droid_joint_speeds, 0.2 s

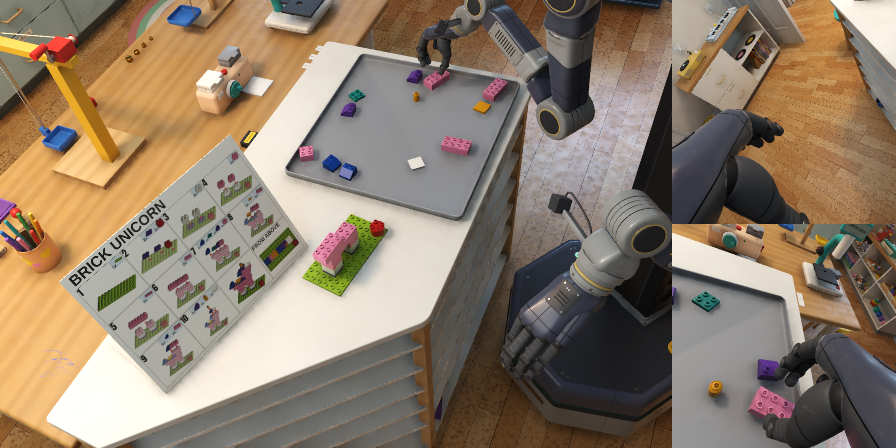R joints 76 -1 12 114 13 -78 -2, 157 -557 70, 17 3 -99, 16 -99 0, 38, tips 15 21 124, 24 73 125, 7 73 125, -10 40 66, -21 39 59. L joints 46 52 -52 107 35 -98 26, 516 231 235, 0 0 -100, -100 0 0, 96, tips 15 12 123, 21 -106 124, 4 -106 125, -13 -107 122, -28 -104 102. Torso joints 572. Base. Camera 909 553 1139, -22 -59 -78, -86 49 -14

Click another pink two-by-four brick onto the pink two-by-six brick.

[0.07, 0.05, 0.08, -0.12, 0.09, 0.00, -0.13, 0.60, 0.000, 0.000, 0.000, 0.000, 0.000, 0.000, 0.000, 0.000, 0.000, 0.000, 0.000, 0.000, 0.000, 0.000, 0.000, 0.00, 0.00, 0.00, 0.00, 0.00, 0.00, 0.00, 0.00, 0.000, 0.000, 0.000, 0.000, 0.000, 0.000, 0.000, 0.000, 0.000, 0.000, 0.000, 0.000, 0.000, 0.000, 0.000, 0.000, 0.000, 0.000, 0.00]
